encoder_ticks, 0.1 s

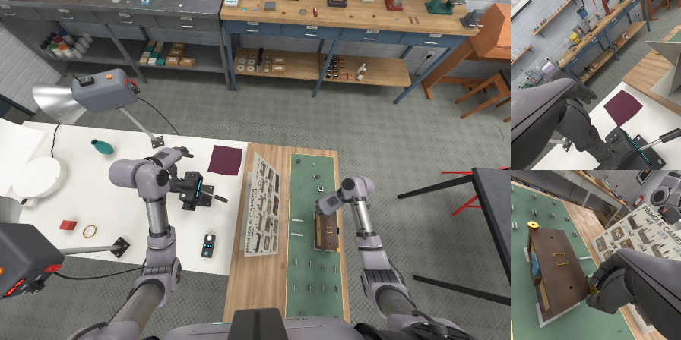R joints -2 24 95 59 -107 -110, 313 -329 114, 1 1 -100, -47 88 0, 16, tips 15 31 125, 22 62 125, 5 62 125, -11 40 67, -27 38 59. L joints 8 10 122 21 -94 -10, 481 270 319, 0 0 -100, -94 34 0, 96, tips 15 12 123, 26 -105 124, 5 -106 125, -16 -106 122, -40 -102 103. Torso joints 732. Base. Head -3 69. Camera 216 -3 939, 36 -2 -93, -5 -100 0
2029,2318,3124,2715,829,796,16,15,31,125,22,62,125,5,62,125,-11,40,67,-27,38,59,2144,2162,3440,2285,983,1935,96,15,12,123,26,-105,124,5,-106,125,-16,-106,122,-40,-102,103,732,0,0,2048,2016,2830

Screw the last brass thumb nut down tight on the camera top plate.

2000,2346,3146,2758,898,880,0,16,42,122,22,58,124,5,57,123,-11,40,64,-27,38,56,2144,2162,3440,2284,982,1935,96,15,12,123,26,-105,124,5,-106,125,-16,-106,122,-40,-102,103,732,0,0,2048,2015,2830
